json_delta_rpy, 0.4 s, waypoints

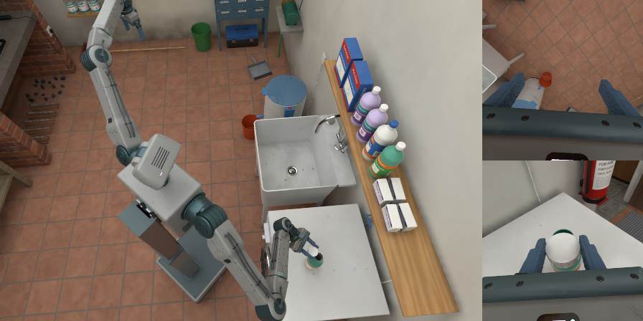R 336 -621 230, 12 -86 -49, -99 -14 0, 48. L 527 709 705, 0 0 -100, 0 100 0, 110. Camera -91 -559 1667, 36 33 -87, 65 -76 -2

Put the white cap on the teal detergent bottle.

{"right": {"position": {"x": 4.6, "y": -39.2, "z": -13.7}, "rotation": {"roll": 0.2, "pitch": 0.1, "yaw": -0.1}, "grip": 0.35}, "left": {"position": {"x": 0.3, "y": -0.8, "z": 0.3}}}
